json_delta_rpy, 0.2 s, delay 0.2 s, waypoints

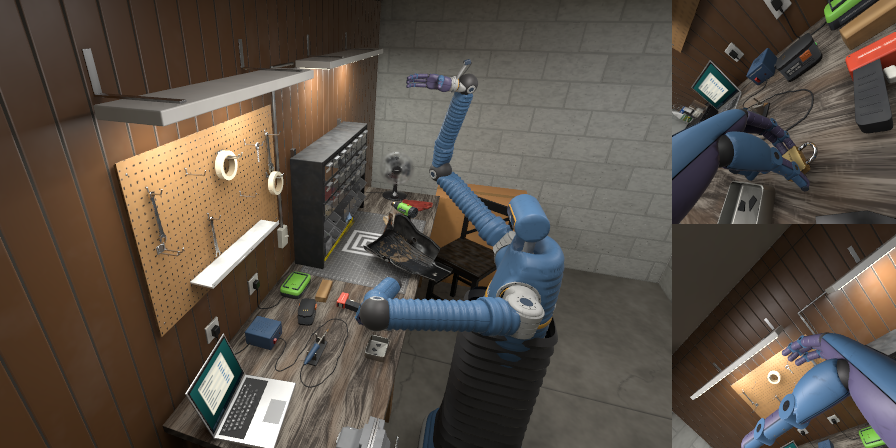R 491 -198 1114, 35 94 -5, 93 -34 11, 116, tips 15 -27 139, 23 111 142, 6 111 142, -11 112 137. L 610 53 49, 3 1 -100, -84 -55 -3, 39, tips 14 -11 145, 23 -65 142, 7 -65 142, -9 -35 58. Camera 300 1476 1331, 28 -84 -46, -95 -32 1

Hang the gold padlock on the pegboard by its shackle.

{"right": {"position": {"x": 0.4, "y": 0.5, "z": 0.3}, "rotation": {"roll": -0.1, "pitch": -0.1, "yaw": 0.0}}, "left": {"position": {"x": 9.5, "y": 2.0, "z": 15.0}, "grip": 0.21, "thumb": {"thumb_x": 4.0, "thumb_y": -32.0, "thumb_z": 0.0}, "index": {"index_x": -1.9, "index_y": 16.6, "index_z": -5.6}, "middle": {"middle_x": -0.5, "middle_y": 15.7, "middle_z": -6.5}, "ring": {"ring_x": 0.0, "ring_y": -1.0, "ring_z": -1.0}}}
